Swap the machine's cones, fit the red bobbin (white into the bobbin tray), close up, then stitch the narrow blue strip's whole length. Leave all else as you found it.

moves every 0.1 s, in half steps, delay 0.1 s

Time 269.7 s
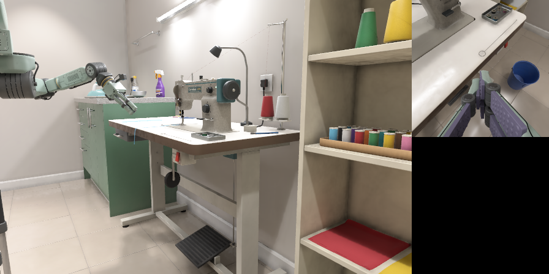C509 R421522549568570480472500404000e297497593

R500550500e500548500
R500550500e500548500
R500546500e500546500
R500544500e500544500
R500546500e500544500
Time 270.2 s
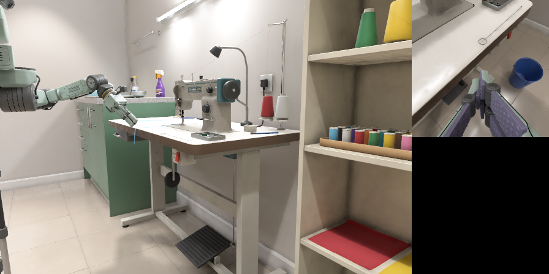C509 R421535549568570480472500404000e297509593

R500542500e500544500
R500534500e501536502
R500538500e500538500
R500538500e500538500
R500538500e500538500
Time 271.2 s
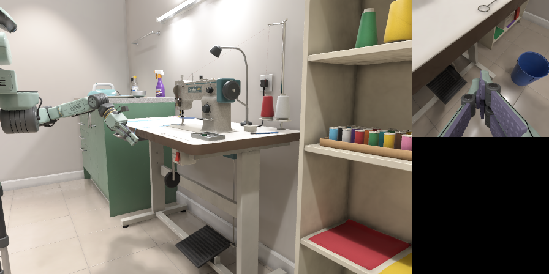C509 R421556549568570480472500404000e297530593

R500538500e500536500
R500540500e500538500
R500540500e500540500
R500536500e500538500
R500532500e500532500
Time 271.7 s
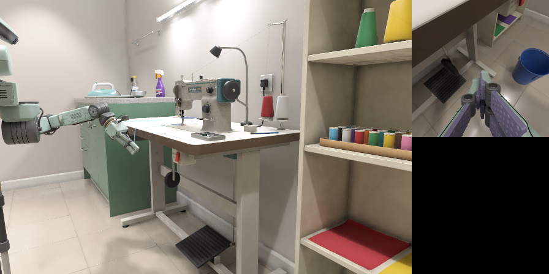C509 R421567549568570480472500404000e297541593

R500530500e500530500
R500530500e499528503
R500538500e500538500
R500536500e500538500
R500532500e500532500
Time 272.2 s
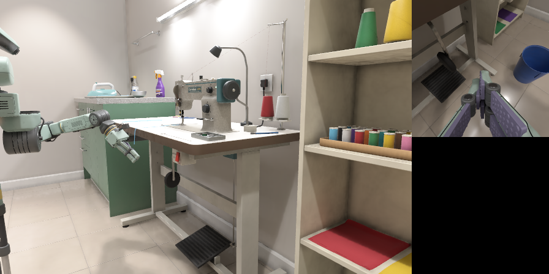C509 R421576549568570480472500404000e297550593

R500530500e500530500
R500530500e499528503
R500536500e500536500
R500538500e500540500
R500534500e500534500
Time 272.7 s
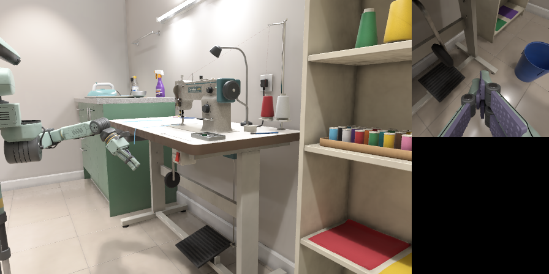C509 R421585549568570480472500404000e297559593

R500530500e500530500
R500530500e500530500
R500530500e500528500
R500528500e498528501
R500538500e500538500
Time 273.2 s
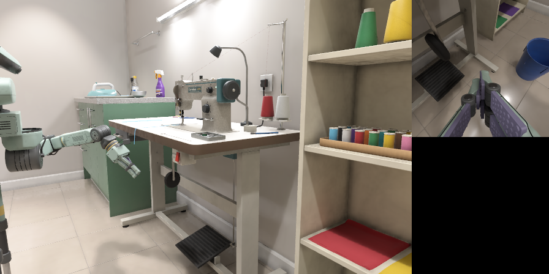C509 R421593549568570480472500404000e297567593

R500544500e500544500
R500542500e500544500
R500536500e500536500
R500534500e500532500
R500532500e500532500
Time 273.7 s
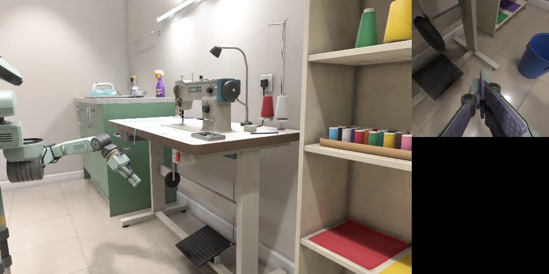C509 R421604549568570480472500404000e297578593

R500532500e500532500
R500530500e500530500
R500528500e501528502
R500524500e503530501
R500516500e503526501
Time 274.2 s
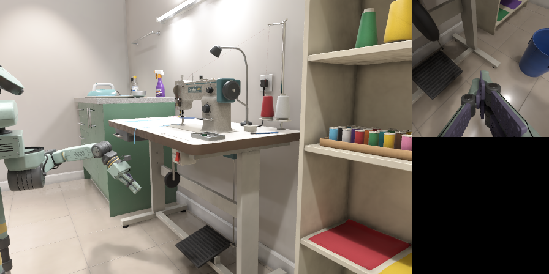C509 R421612549568570480472500404000e297586593

R500508500e498512501
R500504500
hold
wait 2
R500502500
R500512500e500512500
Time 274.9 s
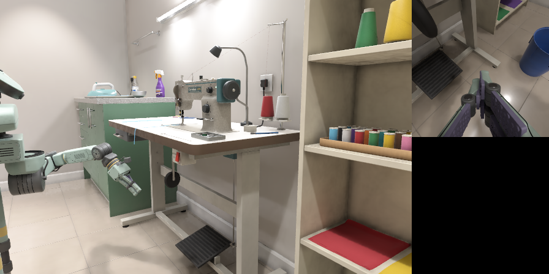C509 R421614549568570480472500404000e297589593

R500528500e500528500
R500544500e500540500
R500550500e498546501
R500550500e498546501
R500546500e500546500
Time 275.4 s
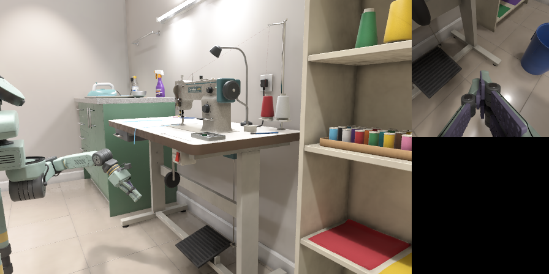C509 R421622549568571480472500404000e297597593

R500538500e501542502
R500524500e503532501
hold
Re500502500
hold
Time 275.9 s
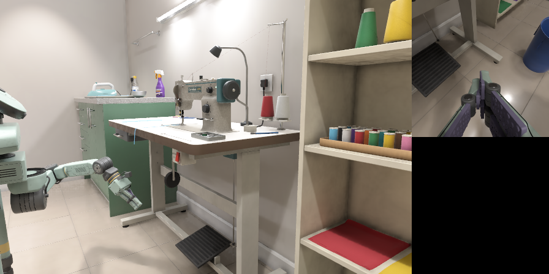C509 R421630549568570480472500404000e297607593

hold
hold
R526528528500488500500
R549558557499476498500
R560572565499472498500
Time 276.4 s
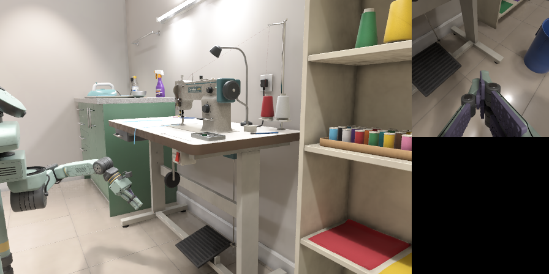C509 R423632551569570482475500403000e298607593

R558570566501470497500
R558568566501470497500
R559570568501470497500
R558570566501470497500
R559568563501470497500
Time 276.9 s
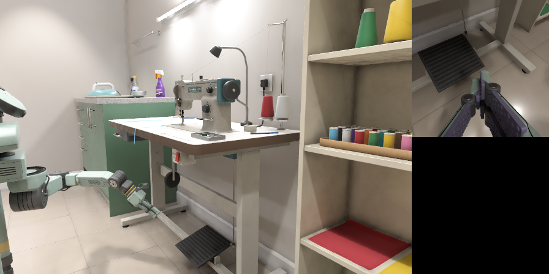C509 R439651569572569501501500400000e309616595

R562566564502472499500
R565562563502474499500e563530498
R570558563501474497500e570512499
R573554561501474497500e573516496
R575552561501476497500e579520491
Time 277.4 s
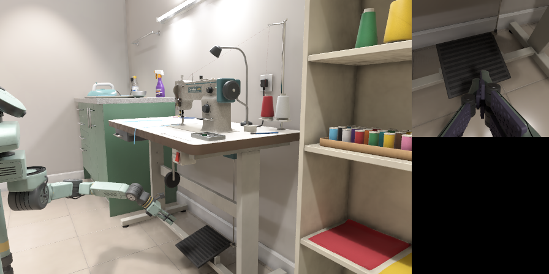C509 R457669586570568519526500403000e325626595

R577550560501478497500e585502490
R580550561502476499500e592500485
R579546559502476499500e590516475
R579550559501478497500e594510471
R573546555501480497500e589498469
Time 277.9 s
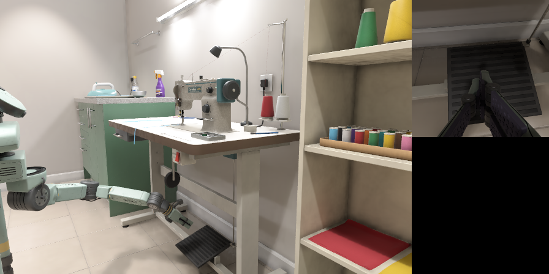C509 R478683603565568534546500411000e349628591

R549526535501486497500e562496477
R516508511
hold
hold
hold
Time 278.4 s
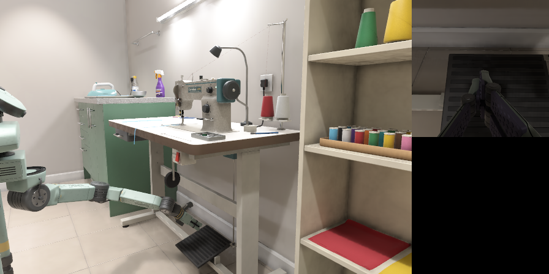C509 R487689611562567541555500416000e361628587

hold
R502500499e503492501
Re506476504
Re509466505
R507502506e518462501
R526512519e538476487
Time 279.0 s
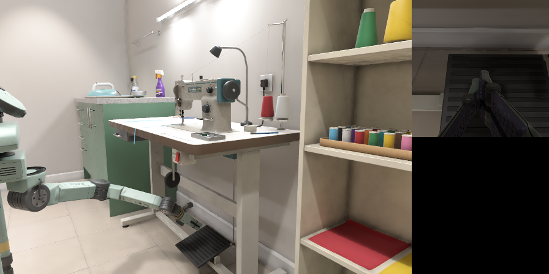C509 R488689610562567541555500416000e362624587

R543518533e556496473
R551522536
R552524538
R550526534
R547526532
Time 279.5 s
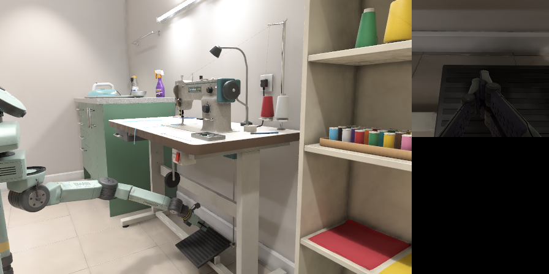C509 R498694618562567540555500416000e376623580

R531530521
R516530512
R508526507
R503530503
R502532504
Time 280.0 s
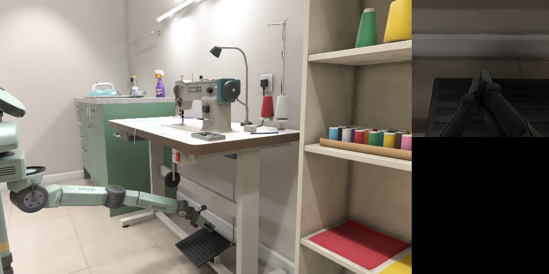C509 R506699623562567540555499416000e388629567

R502534504
R501538502
R500540500
R497536499
hold
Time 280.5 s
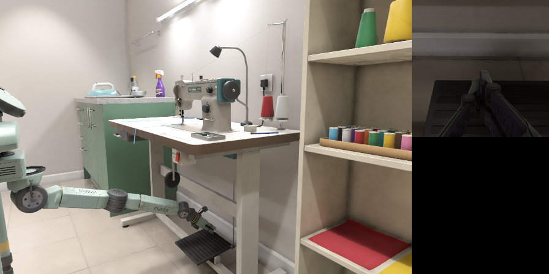C509 R507701624563567540555499416000e393632561

hold
hold
hold
hold
hold
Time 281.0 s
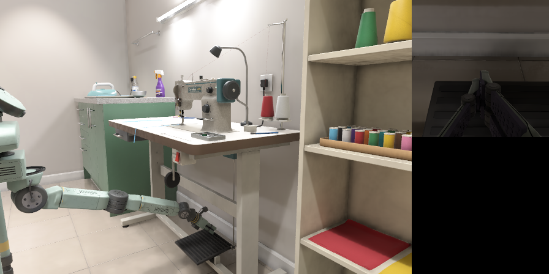C509 R508701624563567541555500416000e393632560

hold
hold
hold
hold
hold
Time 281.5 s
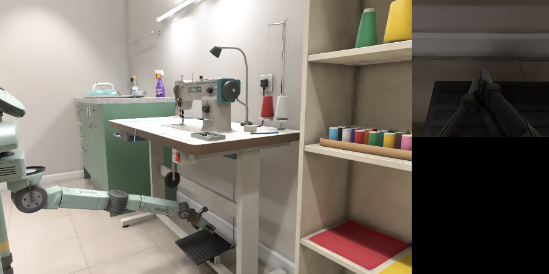C509 R508701624563567541555500416000e393632560

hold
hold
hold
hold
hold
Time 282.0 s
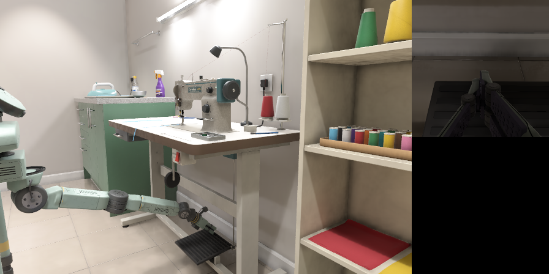C509 R508701624563567541555500416000e393632560

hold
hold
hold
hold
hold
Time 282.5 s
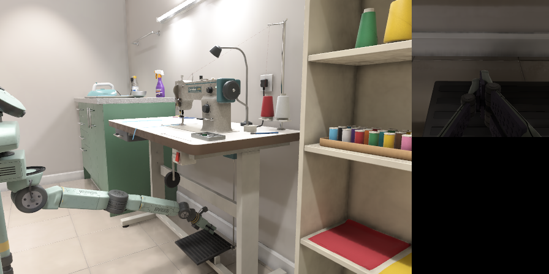C509 R508701624563567541555500416000e393632560

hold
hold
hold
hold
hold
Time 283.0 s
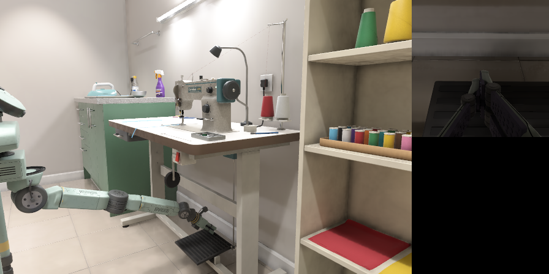C509 R508701624563567541555500416000e393632560

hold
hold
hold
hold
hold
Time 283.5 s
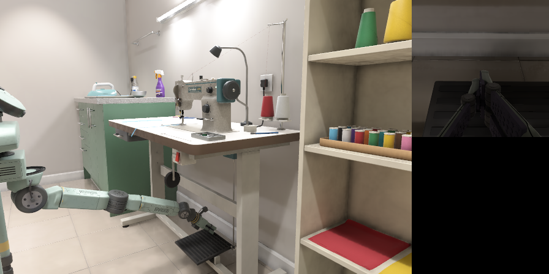C509 R508701624563567541555500416000e393632560

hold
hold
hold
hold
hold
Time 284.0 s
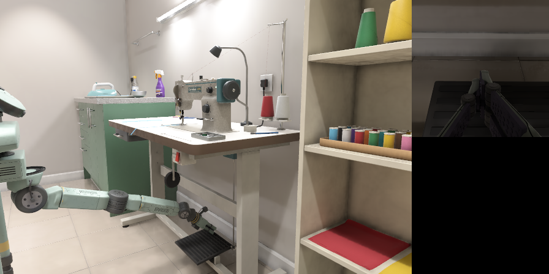C509 R508701624563567541555500416000e393632560

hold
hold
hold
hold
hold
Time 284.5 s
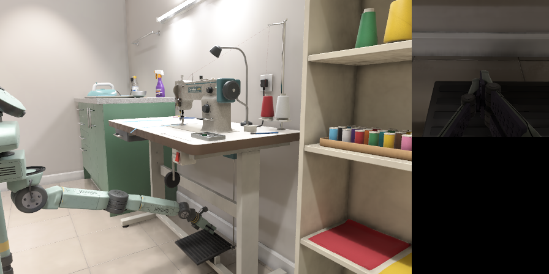C509 R508701624563567541555500416000e393632560

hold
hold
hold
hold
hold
